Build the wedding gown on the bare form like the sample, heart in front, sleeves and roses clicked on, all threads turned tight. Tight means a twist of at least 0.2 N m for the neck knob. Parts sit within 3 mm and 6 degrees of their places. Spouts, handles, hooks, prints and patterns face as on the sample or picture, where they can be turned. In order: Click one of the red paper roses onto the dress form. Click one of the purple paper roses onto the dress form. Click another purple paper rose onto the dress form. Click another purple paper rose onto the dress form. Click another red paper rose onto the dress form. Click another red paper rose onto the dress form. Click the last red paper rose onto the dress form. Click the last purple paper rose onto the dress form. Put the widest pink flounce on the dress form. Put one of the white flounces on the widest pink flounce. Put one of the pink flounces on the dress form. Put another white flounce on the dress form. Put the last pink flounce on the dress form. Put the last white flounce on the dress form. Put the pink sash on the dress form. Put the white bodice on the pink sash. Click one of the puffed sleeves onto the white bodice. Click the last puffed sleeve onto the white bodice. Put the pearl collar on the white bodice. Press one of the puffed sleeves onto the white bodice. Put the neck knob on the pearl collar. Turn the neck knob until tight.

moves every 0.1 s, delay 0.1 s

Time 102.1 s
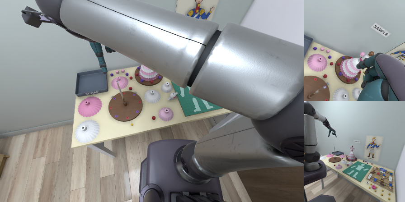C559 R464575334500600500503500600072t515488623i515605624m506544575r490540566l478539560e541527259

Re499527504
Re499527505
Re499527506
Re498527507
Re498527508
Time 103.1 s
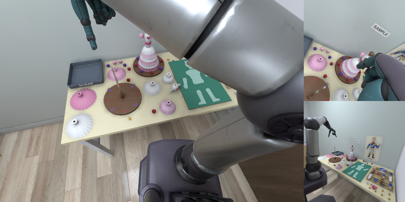C559 R464552334500600500503500600072t515488623i515605624m506544575r490540566l478539560e539528264

Re495528513
Re494528514
Re493526513
Re494522511
R501500499e494519509
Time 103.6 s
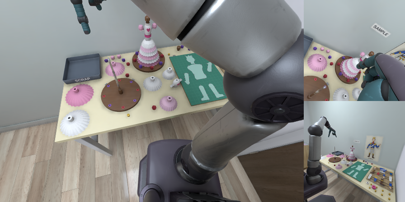C559 R464542334500600500503500600072t515488623i515605624m506544575r490540566l478539560e537528269

Re495515508
Re496513506
hold
R501501499e498507503
Re498505502
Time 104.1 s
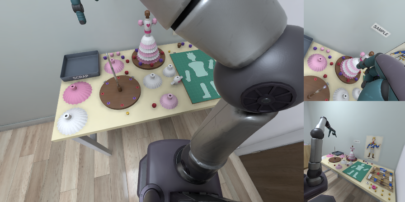C559 R464537334500600500503500600072t515488623i515605624m506544575r490540566l478539560e535530272

hold
hold
hold
B500498500
B503490500
B506477500
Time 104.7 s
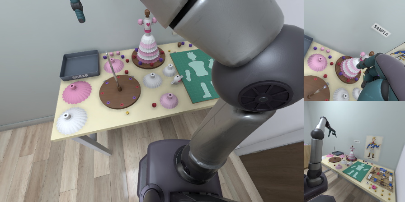C559 R464536334500600500503500600072t515488623i515605624m506544575r490540566l478539560e535530273

B508469500
B507472499
B504485499
R497501499
hold
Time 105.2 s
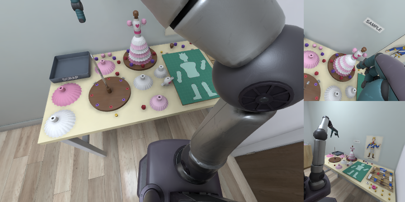C559 R464536334500600500503500600072t515488623i515605624m506544575r490540566l478539560e533530273

hold
hold
hold
hold
R501499499
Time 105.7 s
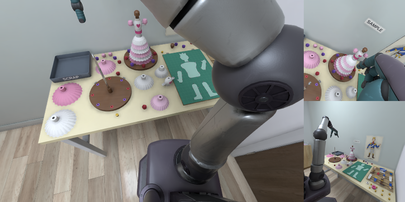C559 R464536334500600500503500600072t515488623i515605624m506544575r490540566l478539560e534530273

hold
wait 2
R509505507t500510501i500490501
R517511516500501500500t500512501i500489501
R529520528500503501500t500514501i500487501
R537525535500505501500t500512500i500487500
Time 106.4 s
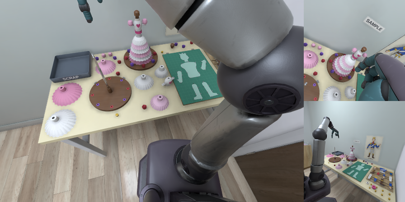C559 R467539338500600500504500600057t515498624i516595625m506544575r490540566l478539560e536530272

R542530541500507501500t500513500i500487500
R545531543501507501500t500513500i500488500
R545532544501507502500t500512500i500488500
R545532544501507502500t500510500i500495500
R545532544500507501500t500502500i500495500
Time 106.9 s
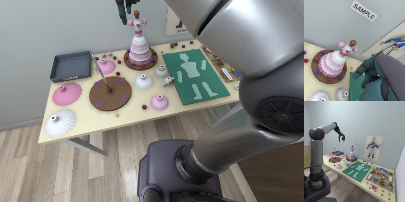C559 R484552355498600500513500599028t515517624i516576625m506544575r490540566l478539560e540529265

R545532543500507501500t500502500
R546532543501507501500i500497500l501500499
R546531544501507501500t501513498i501487498m500500497r500500498l501500498
R545531544501507501500t500505499i500495499m500500499r500500499l500500499
R545532544501507501500t500499500i499502500
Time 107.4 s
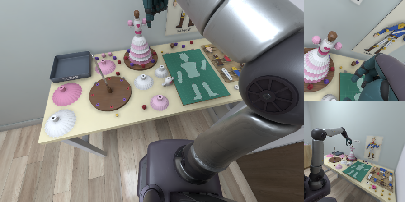C559 R503565374497600500523500597015t516525624i516567625m506544573r490540565l479539559e541529268

R545532543501507501500m500500502r500500501l500500501
R545532543501507501500m500500501
R545532543501507501500
R544532543501507501500
R545532543501507501500
